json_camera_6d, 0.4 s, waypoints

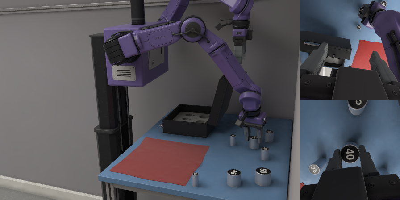R 429 157 1384, 22 84 50, 80 14 -59, 39. L 367 -169 1371, 5 96 28, -37 28 -89, 94. Base. Camera 608, -5 -96 -28
{"right": {"position": [0.429, 0.157, 1.384], "rotation": [0.560, -0.526, 0.640, 0.798, 0.135, -0.587], "gripper": 0.039}, "left": {"position": [0.367, -0.169, 1.371], "rotation": [0.928, 0.062, -0.368, -0.370, 0.280, -0.886], "gripper": 0.094}, "base": [0.000, 0.000, 0.000]}

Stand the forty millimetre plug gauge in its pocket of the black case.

{"right": {"position": [0.375, 0.108, 1.353], "rotation": [0.697, -0.496, 0.517, 0.666, 0.181, -0.724], "gripper": 0.001}, "left": {"position": [0.366, -0.169, 1.371], "rotation": [0.928, 0.062, -0.368, -0.371, 0.280, -0.886], "gripper": 0.094}, "base": [0.000, 0.000, 0.000]}
